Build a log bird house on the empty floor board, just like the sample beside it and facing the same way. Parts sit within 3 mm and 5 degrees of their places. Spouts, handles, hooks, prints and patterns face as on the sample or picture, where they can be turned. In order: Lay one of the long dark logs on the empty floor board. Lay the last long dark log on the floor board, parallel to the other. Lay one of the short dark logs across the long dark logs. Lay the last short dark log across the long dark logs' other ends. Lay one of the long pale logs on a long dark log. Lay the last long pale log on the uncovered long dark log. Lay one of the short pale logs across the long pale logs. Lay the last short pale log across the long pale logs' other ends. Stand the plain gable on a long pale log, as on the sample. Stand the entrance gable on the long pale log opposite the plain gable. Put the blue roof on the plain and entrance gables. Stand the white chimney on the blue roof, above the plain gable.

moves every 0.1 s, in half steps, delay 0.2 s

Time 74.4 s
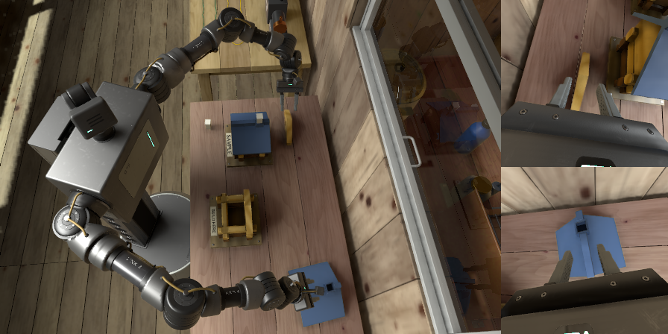C564 R557826294557581514523500403047e459748276 L545830483502578437400500498047e483748522

L505570457
L503558463
L501542474
L500526483
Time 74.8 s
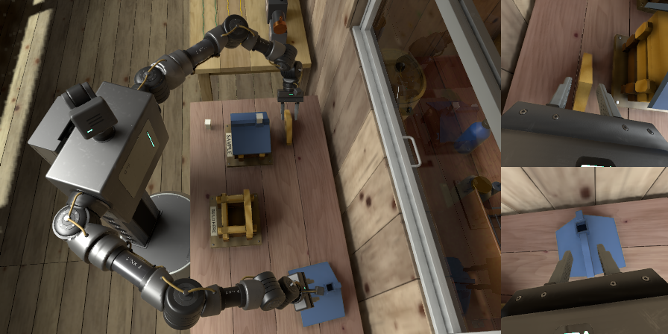C564 R558826294557581514523500403047e459748276 L546842476501578437400500499047e487754518

R498498501
L499504498
hold
hold
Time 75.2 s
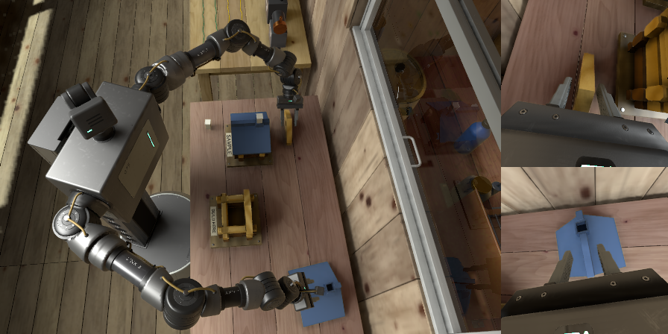C564 R557826294557581514523500403047e459748276 L546845473501578437400500498047e488756517

hold
L498498501500500500460
L500498500500500500460
L500500500500500500460
L500500500500500500460
L500500500500500500471
